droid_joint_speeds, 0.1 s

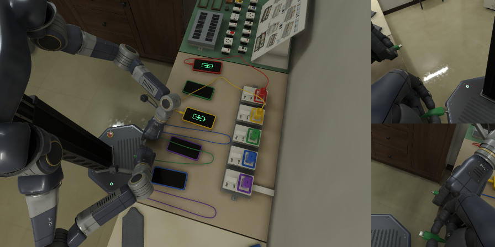R joints 95 53 -116 110 90 -70 -42, 257 -165 40, -39 17 -91, 40 91 0, 2, tips 18 34 106, 18 57 108, 6 45 62, -10 43 55, -22 42 50. L joints 8 41 -71 68 81 -91 -63, 296 -39 -8, -33 22 -92, 54 84 0, 2, tips 18 -34 106, 19 -59 108, 7 -43 74, -10 -40 66, -21 -39 60. Torso joints 577. Base. Camera 466 -386 920, 2 36 -93, 99 -15 -4

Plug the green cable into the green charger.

[0.00, 0.00, 0.00, 0.00, 0.00, 0.00, 0.00, 1.00, 0.000, 0.000, 0.000, 0.000, 0.000, 0.000, 0.000, 0.000, 0.000, 0.000, 0.000, 0.000, 0.000, 0.000, 0.000, 0.00, 0.00, 0.00, 0.00, 0.00, 0.00, 0.00, 1.00, 0.000, 0.000, 0.000, 0.002, 0.001, -0.019, 0.000, 0.000, 0.000, 0.000, 0.000, 0.000, 0.000, 0.000, 0.000, 0.000, 0.000, 0.000, 0.00]
